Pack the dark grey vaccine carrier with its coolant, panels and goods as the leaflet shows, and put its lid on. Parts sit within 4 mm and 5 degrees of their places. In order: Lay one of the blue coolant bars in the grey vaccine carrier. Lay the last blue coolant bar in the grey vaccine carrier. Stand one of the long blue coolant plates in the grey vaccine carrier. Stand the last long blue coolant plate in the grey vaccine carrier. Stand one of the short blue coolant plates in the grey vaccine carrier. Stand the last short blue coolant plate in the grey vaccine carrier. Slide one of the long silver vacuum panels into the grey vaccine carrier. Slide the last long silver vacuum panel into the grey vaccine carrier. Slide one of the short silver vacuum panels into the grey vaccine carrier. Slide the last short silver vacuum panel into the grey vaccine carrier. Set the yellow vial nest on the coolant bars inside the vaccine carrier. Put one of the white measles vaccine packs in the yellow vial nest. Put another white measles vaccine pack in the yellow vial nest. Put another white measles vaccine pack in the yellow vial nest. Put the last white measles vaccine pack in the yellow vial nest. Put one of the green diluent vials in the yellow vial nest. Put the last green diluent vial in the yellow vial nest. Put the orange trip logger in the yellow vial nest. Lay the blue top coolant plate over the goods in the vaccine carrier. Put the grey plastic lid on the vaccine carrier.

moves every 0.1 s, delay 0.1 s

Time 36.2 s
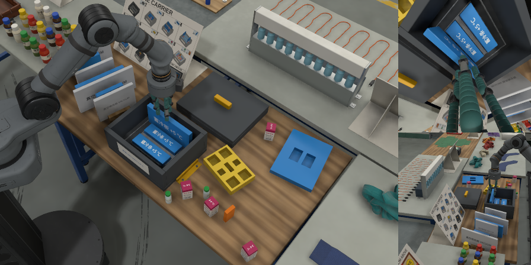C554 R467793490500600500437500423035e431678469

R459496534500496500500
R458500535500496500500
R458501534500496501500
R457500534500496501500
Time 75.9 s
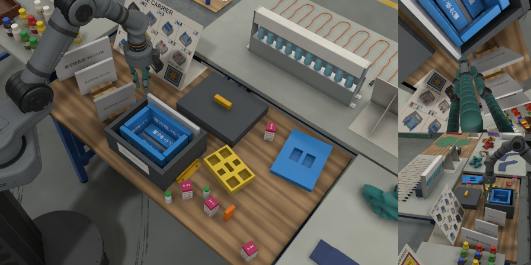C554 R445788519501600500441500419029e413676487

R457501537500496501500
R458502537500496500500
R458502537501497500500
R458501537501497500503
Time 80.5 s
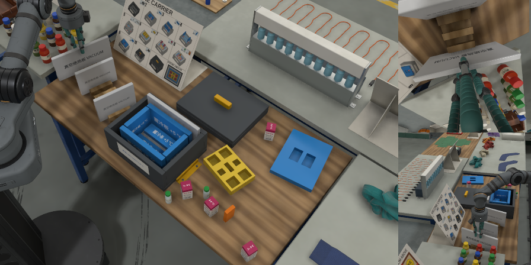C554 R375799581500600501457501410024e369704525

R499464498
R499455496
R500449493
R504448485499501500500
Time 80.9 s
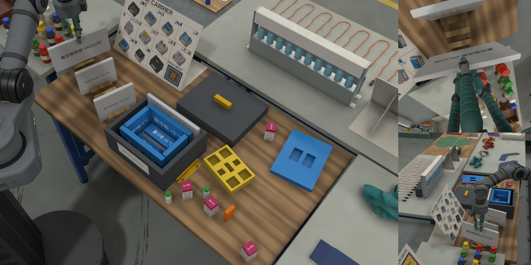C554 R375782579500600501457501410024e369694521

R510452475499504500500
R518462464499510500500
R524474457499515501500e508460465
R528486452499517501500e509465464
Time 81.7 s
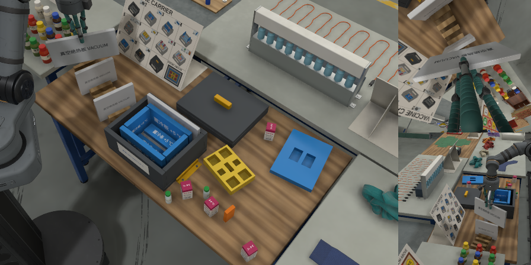C554 R393761547500600502429501429024e376665492

R529500451498515500500
R530500451498515500500
R530500451499515500500
R530500451499515500500
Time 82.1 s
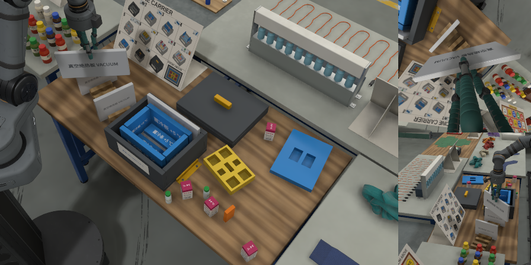C554 R405762526500600501415501447024e380659478

R530500451499515500500
R530500452499515500500
R530500452499515500500
R530500452499515500500
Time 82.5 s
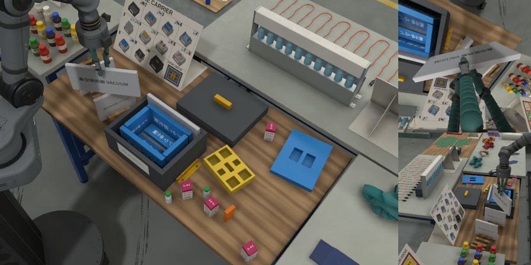C554 R418762505500600501406500467024e384657467

R530500451499515500500
R530500452499515500500
R530500452499514500500
R530500451499514500500
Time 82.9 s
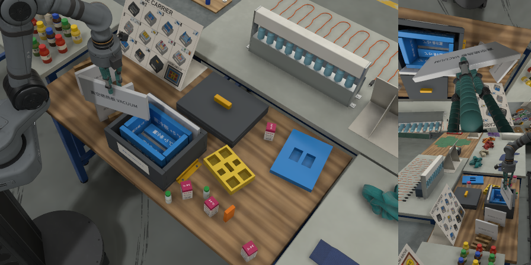C554 R431762484500600501401500489024e390656457

R529499452499515499500
R528499454499515499500
R525500459499513500500
R519500469499509500500
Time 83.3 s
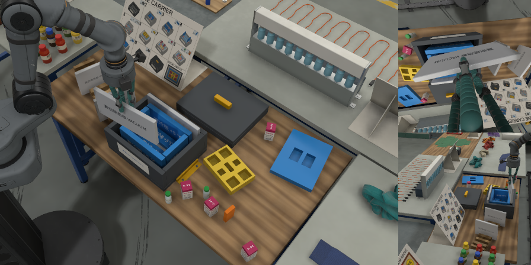C554 R443762464500600501401500511024e397656450

R513500479499506500500
R506499490
hold
R500500501500500499500
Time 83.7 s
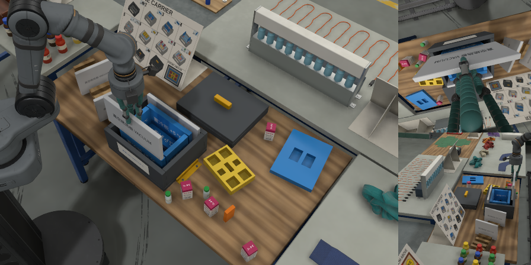C554 R448762456500600500402500518024e399656448

hold
hold
R500508500
R500516500
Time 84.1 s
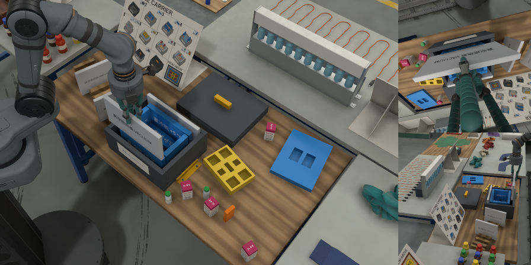C554 R448762456501600500402501518024e400656448

R500521500
R499521500
R499517500
R500513500
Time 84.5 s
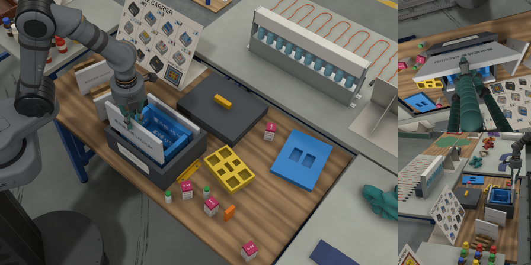C554 R448771456500600500402500518024e405658449

R500513500
R500516500
R500522500
R500526500
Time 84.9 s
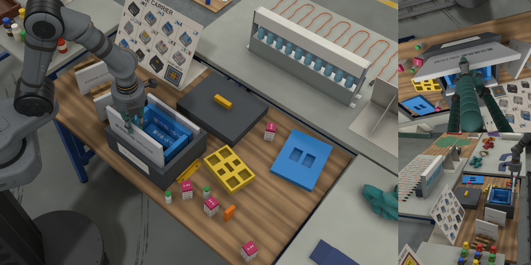C554 R448778456500600500402500518024e411660450

R500529500
R500529500
R499527500
R499524500
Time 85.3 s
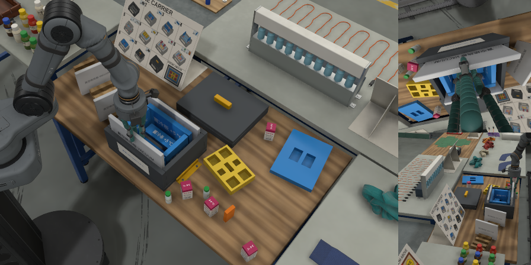C554 R448790456500600500402500518024e421666452

R500518500
R500512500
R500508500
R500507500
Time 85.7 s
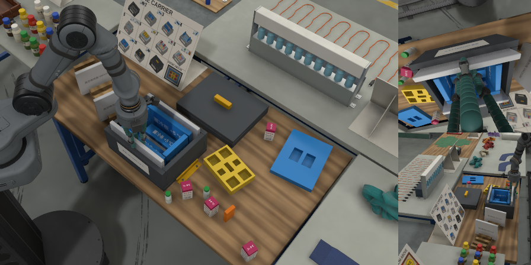C554 R448798456500600500402500518024e425670453

hold
R500501500
hold
hold
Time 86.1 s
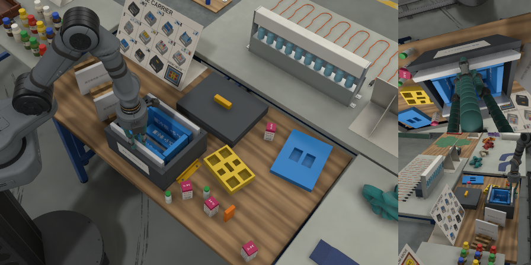C554 R448799456500600500402500518024e426671453

R500501500500500500510
R500501500500500500505
hold
hold
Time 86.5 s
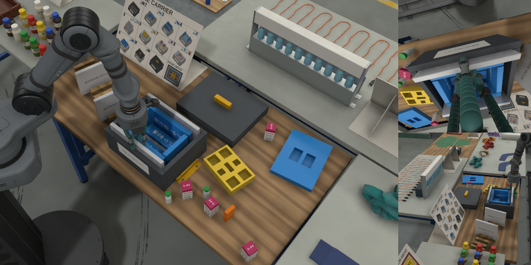C554 R448799456501600500402500518029e426671453

R500495500
R500487500
R500480500
R499475502
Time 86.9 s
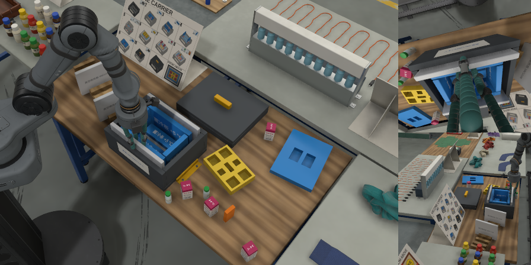C554 R448796456501600500402501518029e422667452

R495477510500495500500
R489485524499485501500
R482493536499477501500
R480499543500474500500
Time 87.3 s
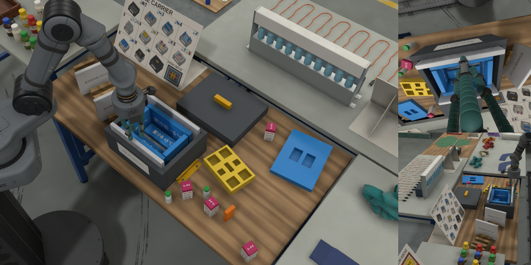C554 R445788463500600500400500504029e414663457

R478502545500473500500
R477503546500472500500
R477503546501472501503
R478503546501472501500
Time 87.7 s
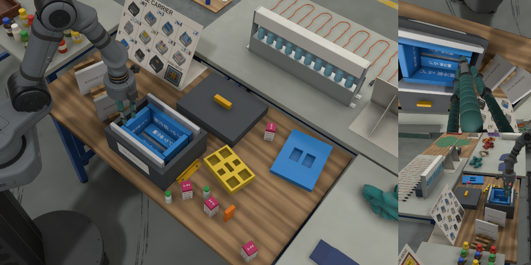C554 R435788483501600499407500464029e408664469

R478503545501472500500
R478503546501472500500
R478502545501473500500
R478502544501474501500
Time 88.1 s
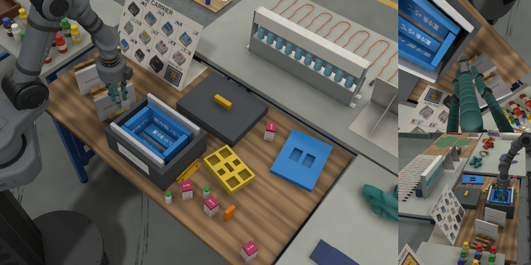C554 R426790502500600500430500429032e401667481

R481502539501477501500
R485502530501482500500
R491501518501488500500
R497500507
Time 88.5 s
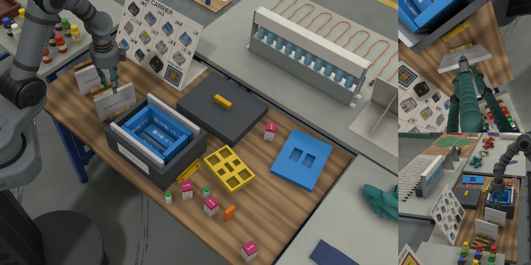C554 R418790517500600500455500411032e397669489

R500500501
hold
hold
R500508500
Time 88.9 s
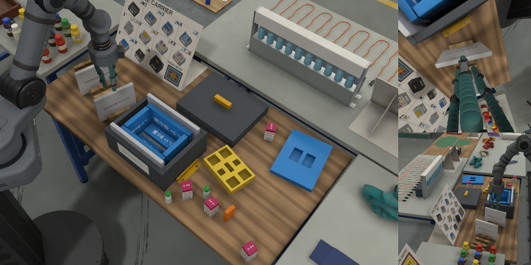C554 R418790518500600500457500410032e397669489

R501517500
R500520500
R500519501
R500517500
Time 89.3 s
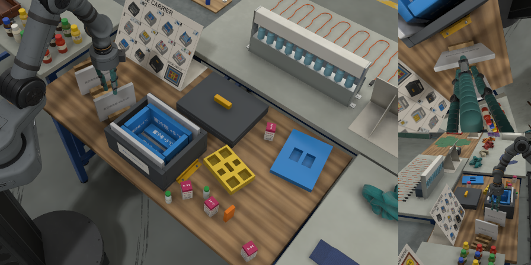C554 R418797518500600500457500410032e400674493

R500515500
R500509500
hold
hold
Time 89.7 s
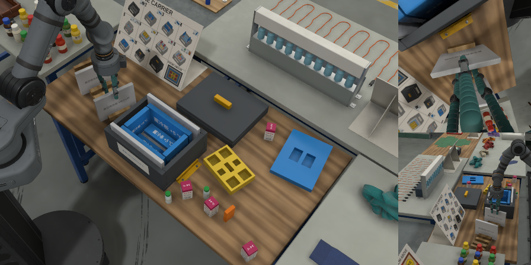C554 R418802518500600500457500410032e402676495

R500499500500500500487
hold
R500500500
hold
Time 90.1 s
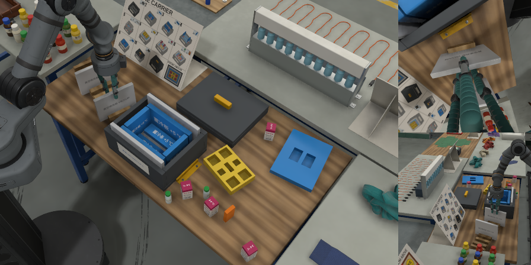C554 R418802518500600500457500410025e402676495

hold
R500500500500500500494
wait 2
R500491500
R500481500
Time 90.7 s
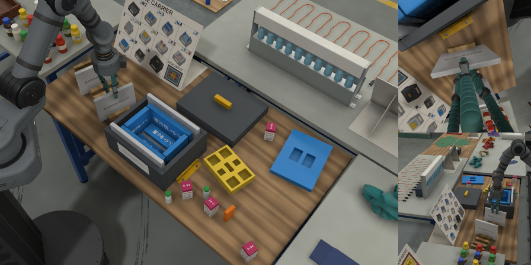C554 R418801518500600500457500410024e401675495

R500472500
R500467500
R501459499
R503453497
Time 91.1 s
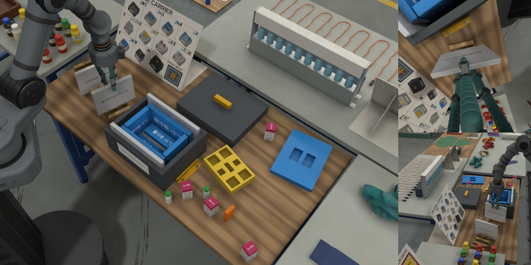C554 R418786518500600501457501410024e396667487

R507451491
R513452484500499500500
R521461475499494500500
R528471468499488500500
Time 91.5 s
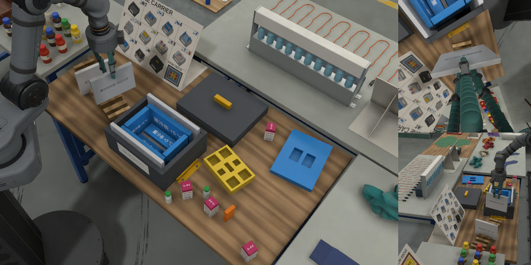C554 R423767512501600501460501408024e392660473

R532483464499485501500
R532491463499486501500
R526497470499490500500
R518499479500493500500
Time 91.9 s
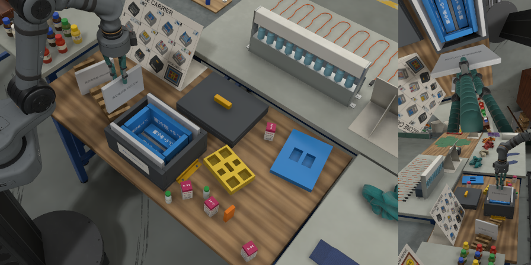C554 R436762497500600500479500402024e398658463

R509500489
hold
R500500500499500499500
hold
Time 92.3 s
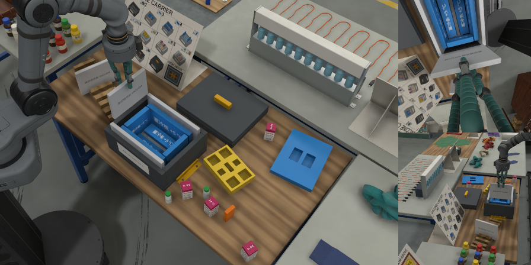C554 R438762494500600500482500402024e399658462

hold
R500506500
R500511500
R500512500
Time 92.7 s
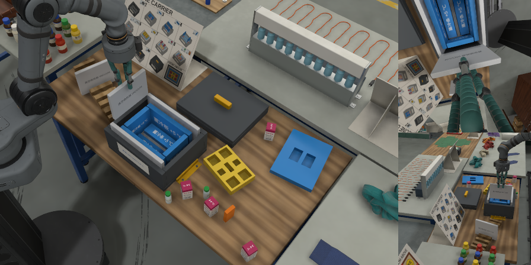C554 R438764494500600500482500402024e400659463

R500511500
R500513500
R500516500
R500521500
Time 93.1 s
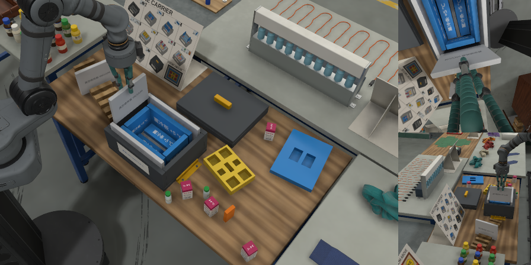C554 R438770494500600500482500402024e402660465

R500526500
R500529500
R500530500
R500530500
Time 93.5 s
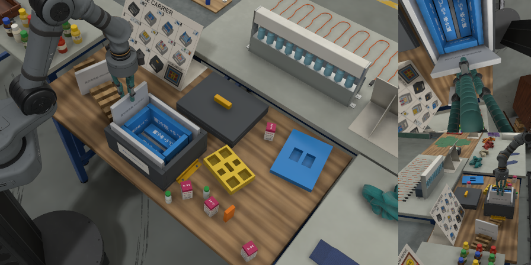C554 R438782494500600500482500402024e409664470

R499529500
R499527500
R500525500
R500519500
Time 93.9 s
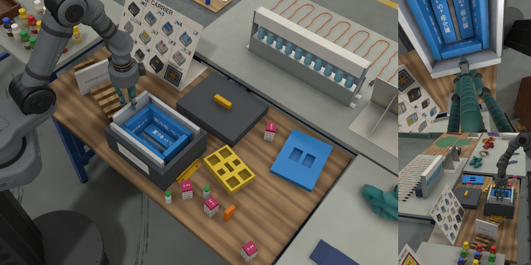C554 R438794494500600500482500402024e415670476

R500512500
R500508500
R500507499
R500504500
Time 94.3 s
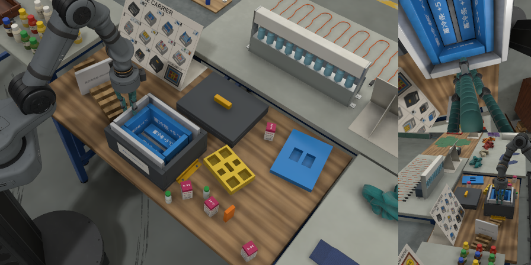C554 R438799494500600500482500402024e418673478

R500502500
R500501500
hold
R500500500
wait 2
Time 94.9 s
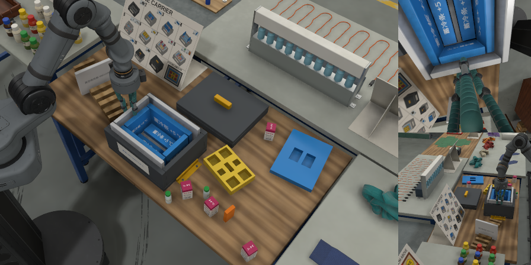C554 R438799494500600500482500402024e418673478

hold
R500500500500500500510
R500500500500500500505
hold
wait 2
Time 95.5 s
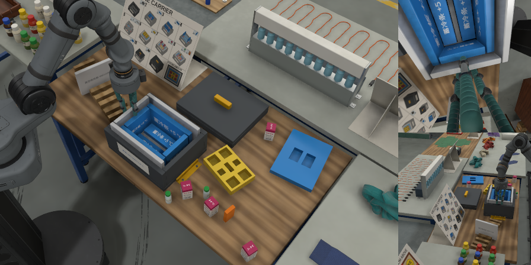C554 R438799494500600500482500402029e418673478

R500494500
R500487500
R500480500
R498477502
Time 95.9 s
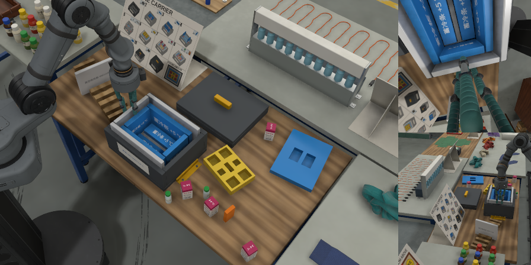C554 R438795494500600500481500402029e415670475

R491479513500495500500
R480485527500489500500
R472493537500485500500
R468500542500484500500
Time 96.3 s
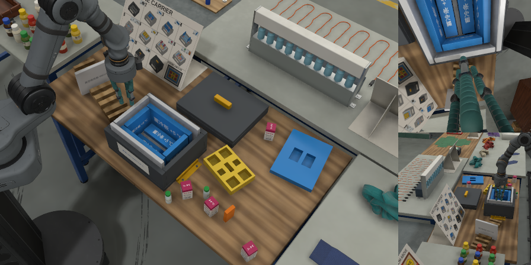C554 R433788502501600500492500400029e406666478

R467503543500483501500
R468503543500483501503
R468503543501483500500
R467503543501483500500
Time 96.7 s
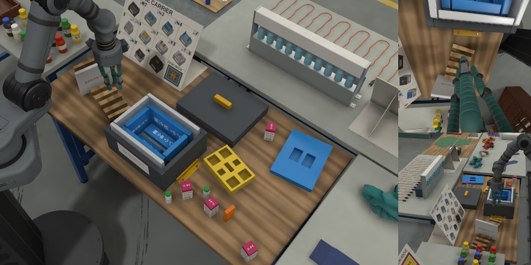C554 R419788520500600500517500401031e397670490

R467503543501483500500
R468503543501483500500
R469502541501483500500
R470502539500484500500
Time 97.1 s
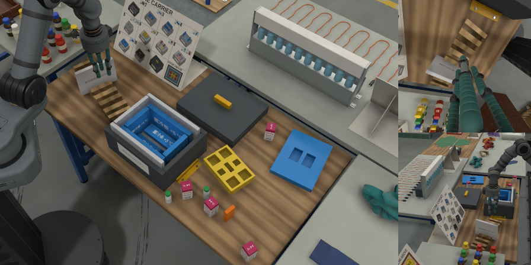C554 R405790539500600500542500409032e389675501

R476502531500488501500
R483502523501492501500
R492501512501495500500
R497500504501498500500
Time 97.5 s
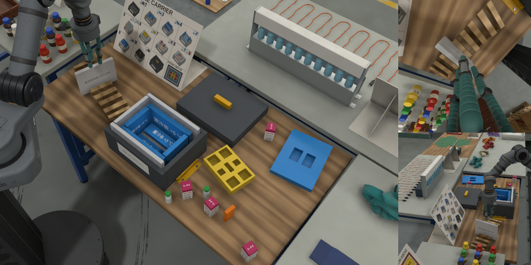C554 R395790551500600500556500417032e384679507

hold
hold
hold
hold
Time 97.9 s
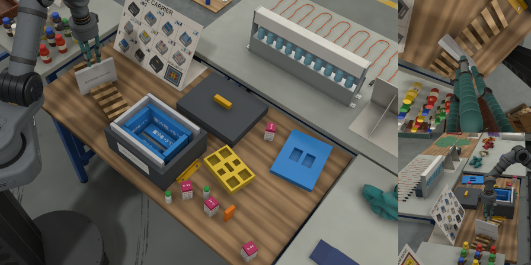C554 R395790551500600500557500418032e384679507

R501508500
R501516501
R501520501
R501519501
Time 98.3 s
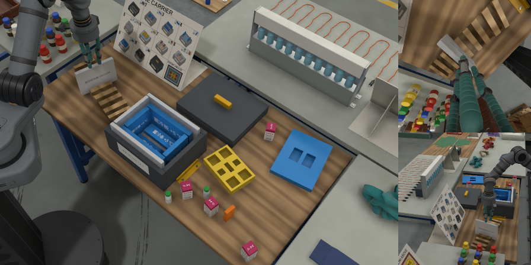C554 R395795551500600500557500418032e385682509

R500517500
R500514499
R500509499
hold
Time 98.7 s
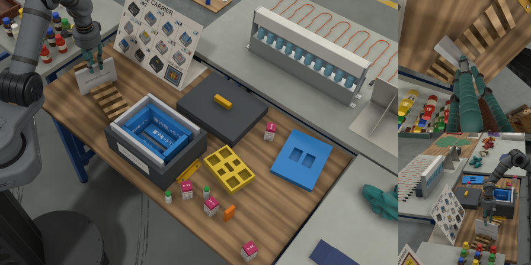C554 R395802551500600500557500418032e385686512

hold
R500499500500500500487
hold
hold
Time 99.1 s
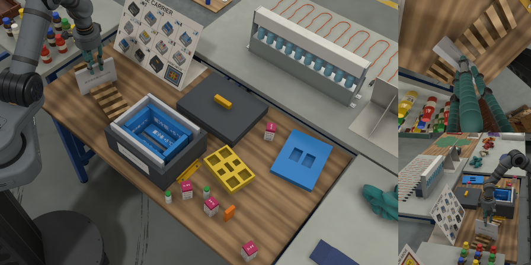C554 R395802551500600500557500418027e385686512

hold
hold
R500500500500500500494
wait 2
R500491500
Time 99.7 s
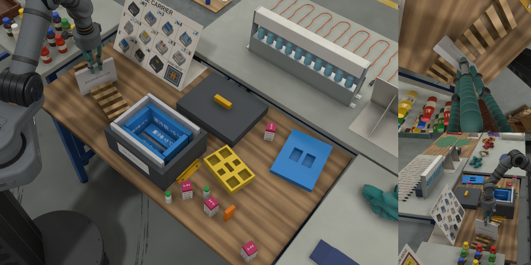C554 R395802551500600500557500418024e385686512

R500481500
R500472500
R500466500
R501458499
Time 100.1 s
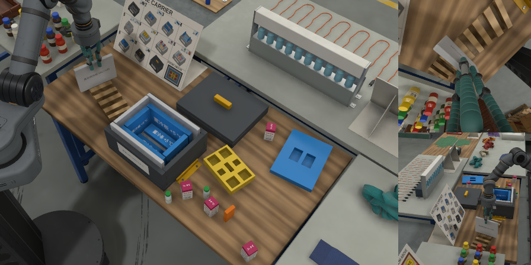C554 R395793551500600501557501418024e384680507

R502452497
R507451491
R514453485
R523461476500499500500
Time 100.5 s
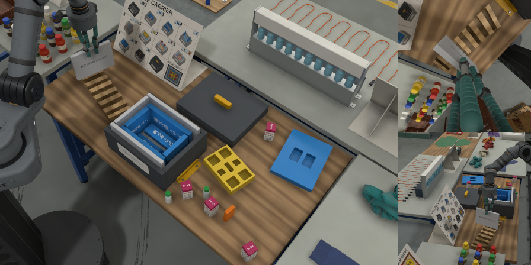C554 R397773549500600501557501418024e384670497

R530470468499497500500
R534482463499497500500
R536492461499497500500
R538498460499497500500
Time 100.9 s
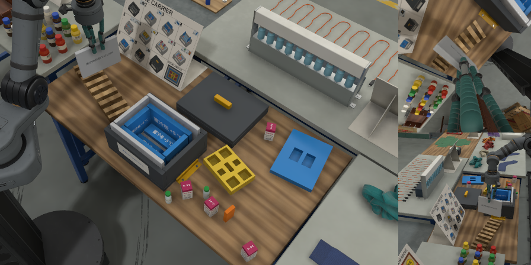C554 R410762535500600501560501420024e390663483

R538500460499497500500
R537500460500497500500
R537500460500497500500
R537500460499497500500
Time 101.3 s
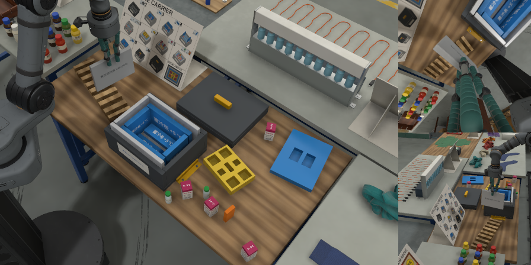C554 R426762518500600501563501423024e398661472

R537500460499497500500
R537500460499497500500
R537500460500497500500
R537500460500497500500
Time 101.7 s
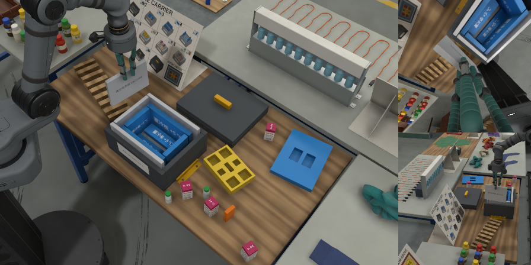C554 R442762501500600501567501426024e406660462

R537500461500497500500
R536500461499497500500
R536500461499497499500
R537500460500497499500
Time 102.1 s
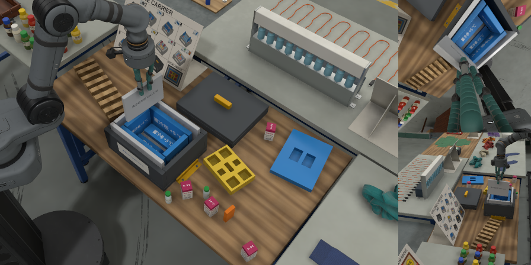C554 R458762484499600500570501429024e415661454

R537500460500497500500
R537499460500497500500
R537500461500498499500
R535500463500498499500
